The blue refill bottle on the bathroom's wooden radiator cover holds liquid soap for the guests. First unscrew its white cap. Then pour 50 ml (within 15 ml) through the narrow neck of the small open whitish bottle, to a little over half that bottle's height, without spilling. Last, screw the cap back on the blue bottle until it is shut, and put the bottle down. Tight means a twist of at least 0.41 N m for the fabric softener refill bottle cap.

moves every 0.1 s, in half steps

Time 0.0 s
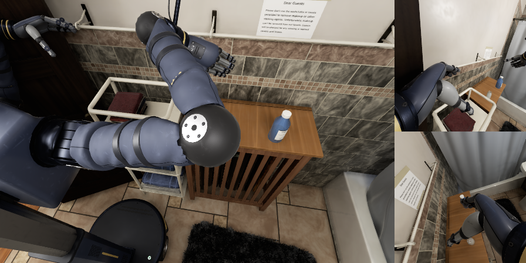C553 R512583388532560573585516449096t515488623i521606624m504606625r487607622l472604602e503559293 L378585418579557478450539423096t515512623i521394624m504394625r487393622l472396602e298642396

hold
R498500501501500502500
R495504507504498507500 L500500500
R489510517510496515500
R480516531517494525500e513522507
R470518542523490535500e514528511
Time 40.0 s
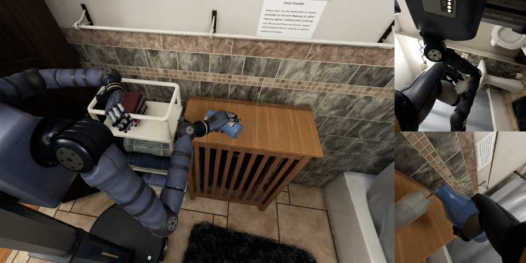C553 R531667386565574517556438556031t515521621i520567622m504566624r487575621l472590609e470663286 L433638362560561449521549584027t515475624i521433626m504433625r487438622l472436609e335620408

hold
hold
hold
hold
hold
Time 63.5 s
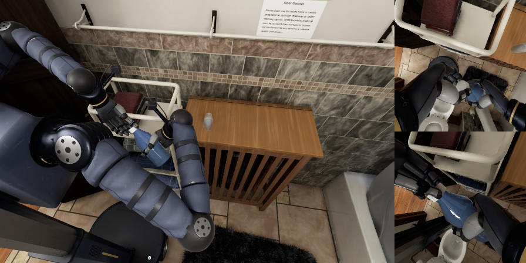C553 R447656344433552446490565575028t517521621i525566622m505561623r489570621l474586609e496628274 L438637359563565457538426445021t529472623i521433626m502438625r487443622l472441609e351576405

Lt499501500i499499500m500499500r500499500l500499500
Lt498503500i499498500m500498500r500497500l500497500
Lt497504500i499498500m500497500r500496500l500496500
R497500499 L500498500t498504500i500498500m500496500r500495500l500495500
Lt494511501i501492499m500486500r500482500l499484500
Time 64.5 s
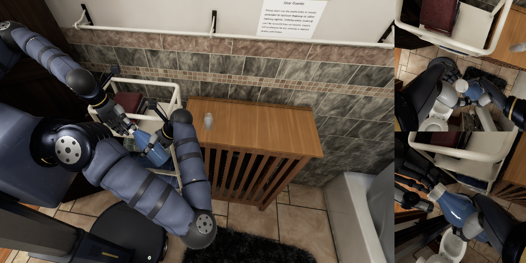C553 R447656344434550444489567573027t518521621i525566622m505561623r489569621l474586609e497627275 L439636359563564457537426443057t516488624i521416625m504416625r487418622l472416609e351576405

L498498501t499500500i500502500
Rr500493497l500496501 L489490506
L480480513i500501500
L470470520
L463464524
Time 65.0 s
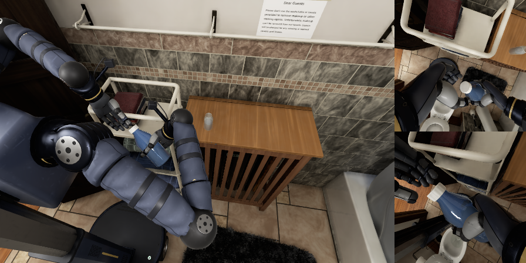C553 R447656344434550444489567573027t518521621i525566622m505561623r489569620l474586609e498627275 L434632362563564457537426443056t516488624i521418625m504417625r487417622l472415609e346574407

L465466523
L472472519
L485484510
hold
hold
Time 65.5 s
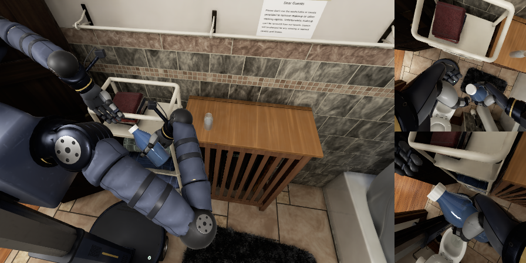C553 R447656344434550444489567573027t518521621i525566622m505561623r489569620l474586609e497627275 L429627365563564457537426443056t516488624i521418625m504417625r487417622l472415609e338572408

hold
hold
R506494503504502498500
R517488507508506498500
R532480510515512499500
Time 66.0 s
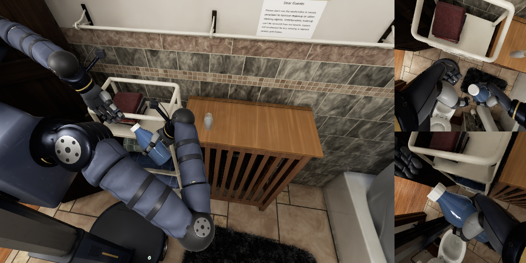C553 R450655345433553448491564577027t518521621i525566622m505561623r489569620l474586609e496628274 L429627365563564457537426443056t516488624i521418625m504417625r487417622l472415609e338572408

R549474515522518500500
R559470519527522500500t506546482l500496501
R563468521529522499500e468524474
R566468522529522499500
R568470523527524500500
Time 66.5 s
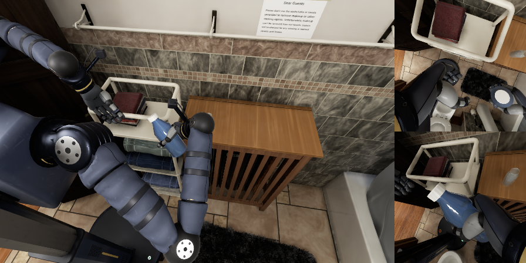C553 R466647352425563478509542590028t518521621i525566622m505561623r489569620l474586609e488635267 L429627365563564457537426443056t516488624i521418625m504417625r487417622l472415609e338572408

R569474525525526501500
R571476524525526501500
R574476525525526501500
R575478527524526499500
R575480527522528500500
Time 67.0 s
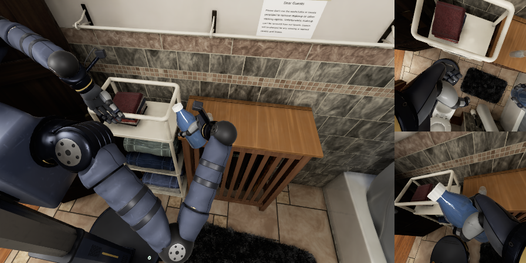C553 R486641360424564512532521593028t518521621i525566622m505561623r489569620l474586609e483642268 L429627365563564457537426443056t516488624i521418625m504417625r487417622l472415609e338572408

R576482526521528501500
R576484526522530502500
R578486525522530502500
R578488525521530501500
R578490525519530502500e501512515
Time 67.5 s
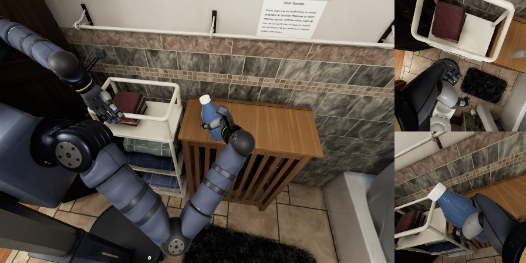C553 R508637368430556544556504583028t518521621i525566622m505561623r489569620l474586609e482647273 L429627365563564457537426443056t516488624i521418625m504417625r487417622l472415609e338572408

R575492524519530502500e501512515
R575494524519530502500
R576496526517532502500
R575498524515532503500
R575500524514532502500
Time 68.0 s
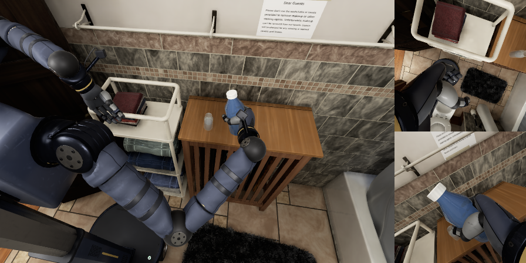C553 R530636376445545570577494564027t518521621i525566622m505561623r489569620l474586609e483650279 L429627365563564457537426443056t516488624i521418625m504417625r487417622l472415609e338572408

R575502522514532502500
R572506521513534504500
R572508521513534504500
R570510522513534504500
R567512521511534503500
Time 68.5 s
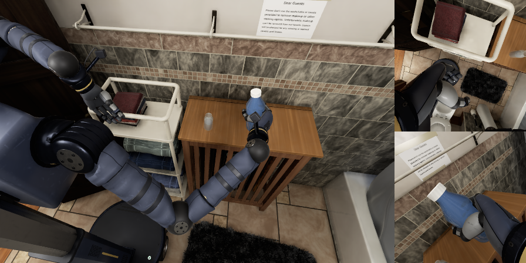C553 R551638382468533589593491537027t518521621i525566622m505561623r489569620l474586609e483654287 L429627365563564457537426443056t516488624i521418625m504417625r487417622l472415609e338572408

R565516521511532503500
R564518519511532503500
R560520516509534504500
R557522515507534505500
R556524516507534505500t506547482m500496498l501496501
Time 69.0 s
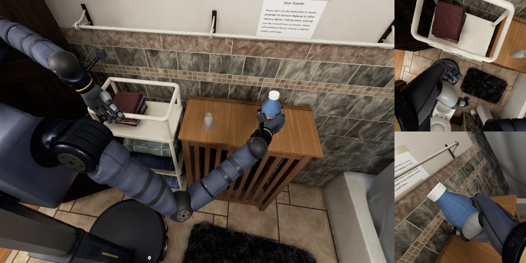C553 R569643387495524597600493507027t518521621i525566622m505561623r489569620l474586609e483658296 L429627365563564457537426443056t516488624i521418625m504417625r487417622l472415609e338572408

R553528515506534503500
R549532513506534503500
R547532512506534503500
R541536510506534503500
R539538509505536504500
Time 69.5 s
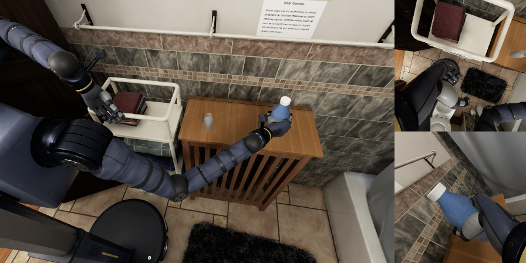C553 R584652390524518595597497476027t518521621i525566622m505561623r489569620l475587609e479663313 L429627365563564457537426443056t516488624i521418625m504417625r487417622l472415609e338572408

R534542509505536504500
R529544508504534503500
R523548506502534504500
R520548503502532504500
R513542504501524502500
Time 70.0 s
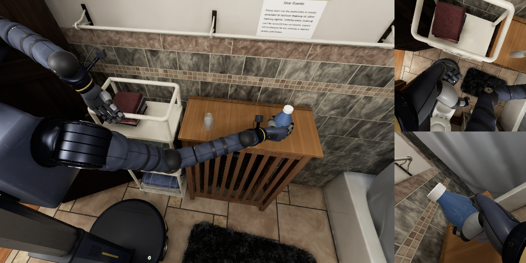C553 R592665391551516585586501448027t518521621i525566622m505561623r489569620l475587609e470663339 L429627365563564457537426443056t516488624i521418625m504417625r487417622l472415609e338572408

R508532503500516500500
R504524500500510500500
R500520500
R499516498499500503500
R499512498
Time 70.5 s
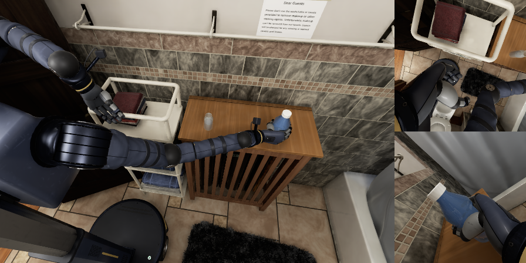C553 R593672391555517582583502444027t518521621i525566622m505561623r489569620l475587609e470661344 L429627365563564457537426443056t516488624i521418625m504417625r487417622l472415609e338572408

R500508500
R500506500
R499502498
hold
hold
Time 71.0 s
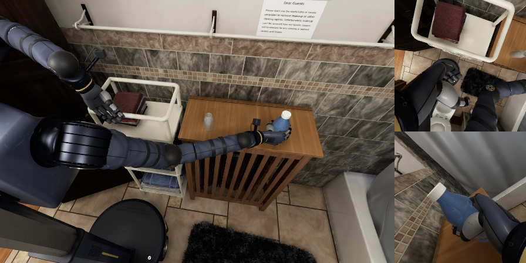C553 R593673391555517582583502444027t518521621i525566622m505561623r489569620l475587609e470661344 L429627365563564457537426443056t516488624i521418625m504417625r487417622l472415609e338572408

hold
hold
R500502500t504536489i495477493m500497499r501495499l501497501
Rt501513498i498493499m500499500r500498500l500499500
Rt500499500i501500500m500501500r500501500l500501500
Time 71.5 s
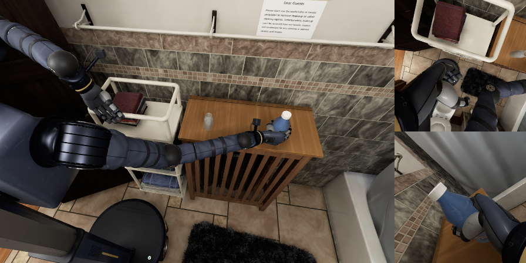C553 R593673391555517582583501444030t517519621i524567623m505561624r489569621l474587609e470661344 L429627365563564457537426443056t516488624i521418625m504417625r487417622l472415609e338572408

Rt500499500i502501500m500502500r500502500l501499500
Rt500498500i501502500m500503500r500503500l501501500
Rt500498500i501502500m500504500r500504500l501501500
Rt499488502i500514502m500521501r499515500l499508497
Rt497477502i498525502m499524502r499522500l498516493
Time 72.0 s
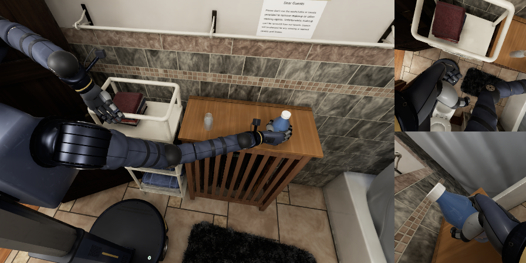C553 R593673391555517582583502444053t517510623i526578624m506576625r489581621l474594607e470661344 L429627365563564457537426443056t516488624i521418625m504417625r487417622l472415609e338572408

Rt497469498i497528502m499527502r499521500l497516492
Rt498480498i496522499m499525500r499518500l498509496
Rt500493499l499501499
Rt500502501r500508500l500499501
Rr500505500
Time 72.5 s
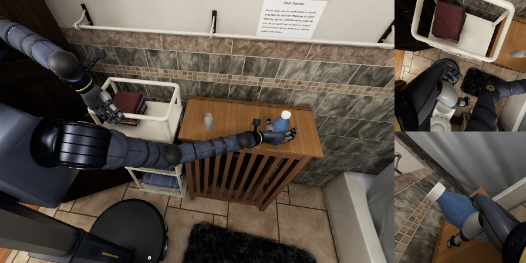C553 R593673391555517582583502444096t515487622i521605624m504606625r488605622l472605602e470661344 L429627365563564457537426443056t516488624i521418625m504417625r487417622l472415609e338572408

Rr500503500l500499501
hold
hold
hold
hold
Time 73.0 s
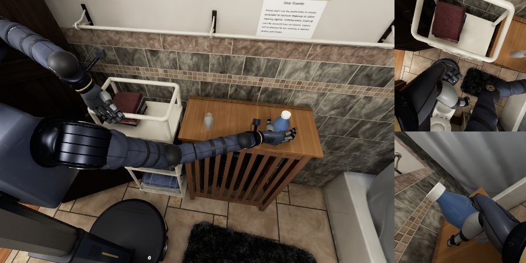C553 R593673391555517582583502444096t515488623i521606624m504606625r488607622l472604602e470661344 L429627365563564457537426443056t516488624i521418625m504417625r487417622l472415609e338572408

R497498499
R495496496
R492496488
R485492481
R478490471
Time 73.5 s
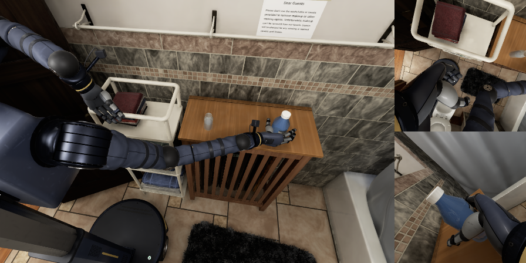C553 R591672388555517582583502444096t515488623i521606624m504606625r488607622l472604602e468663343 L429627365563564457537426443056t516488624i521418625m504417625r487417622l472415609e338572408

R474484462
R471480457
R469472453
R465466450
R464460449
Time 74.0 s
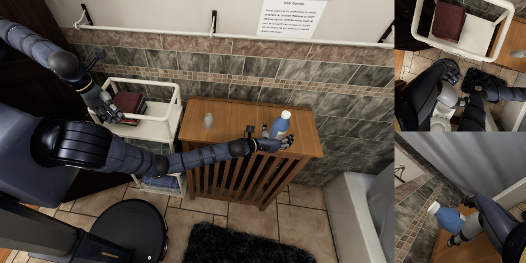C553 R582665375555517582583502444096t515488623i521606624m504606625r488607622l472604602e459669337 L429627365563564457537426443056t516488624i521418625m504417625r487417622l472415609e338572408

R466458448
R469460453
R473466460e482510473
R481476472e486508478
R488484481e493504486
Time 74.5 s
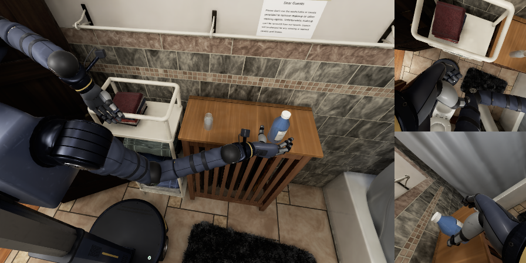C553 R575656365555517582583502444096t515488623i521606624m504606625r488607622l472604602e453673331 L429627365563564457537426443056t516488624i521418625m504417625r487417622l472415609e338572408

Re496502493
R499498498
hold
hold
hold
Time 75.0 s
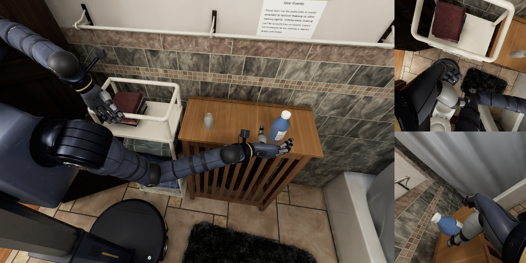C553 R575656364555517582583502444096t515488623i521606624m504606625r488607622l472604602e452673330 L429627365563564457537426443056t516488624i521418625m504417625r487417622l472415609e338572408

hold
hold
hold
hold
hold
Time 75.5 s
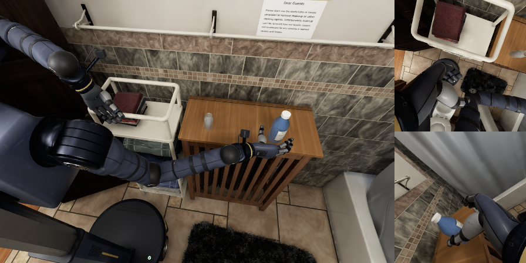C553 R575656364555517582583502444096t515488623i521606624m504606625r488607622l472604602e452673330 L429627365563564457537426443056t516488624i521418625m504417625r487417622l472415609e338572408

hold
hold
hold
hold
hold
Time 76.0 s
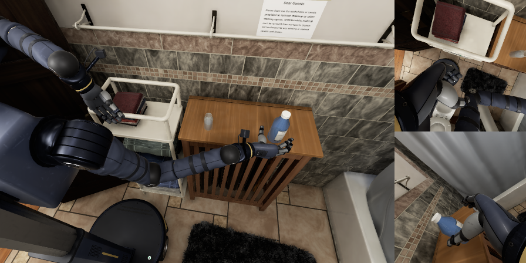C553 R575656364555517582583502444096t515488623i521606624m504606625r488607622l472604602e452673330 L429627365563564457537426443056t516488624i521418625m504417625r487417622l472415609e338572408

hold
hold
hold
hold
hold
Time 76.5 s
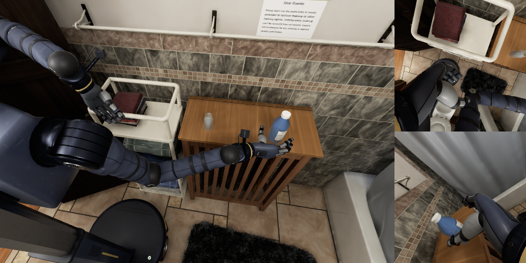C553 R575656364555517582583502444096t515488623i521606624m504606625r488607622l472604602e452673330 L429627365563564457537426443056t516488624i521418625m504417625r487417622l472415609e338572408

hold
hold
hold
hold
hold
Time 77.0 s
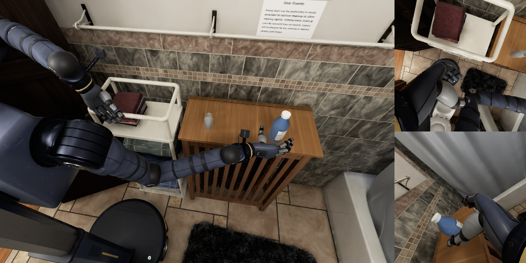C553 R575656364555517582583502444096t515488623i521606624m504606625r488607622l472604602e452673330 L429627365563564457537426443056t516488624i521418625m504417625r487417622l472415609e338572408

hold
hold
hold
hold
hold
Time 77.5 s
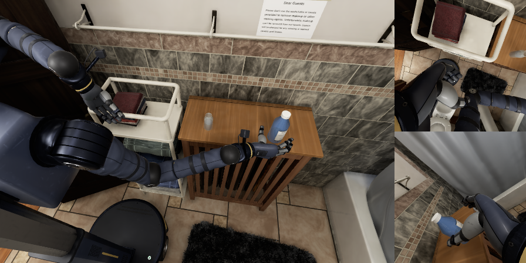C553 R575656364555517582583502444096t515488623i521606624m504606625r488607622l472604602e452673330 L429627365563564457537426443056t516488624i521418625m504417625r487417622l472415609e338572408

hold
hold
hold
hold
hold
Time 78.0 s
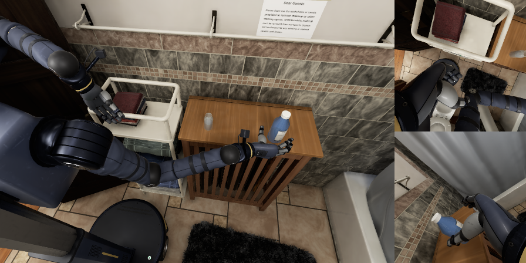C553 R575656364555517582583502444096t515488623i521606624m504606625r488607622l472604602e452673330 L429627365563564457537426443056t516488624i521418625m504417625r487417622l472415609e338572408

done
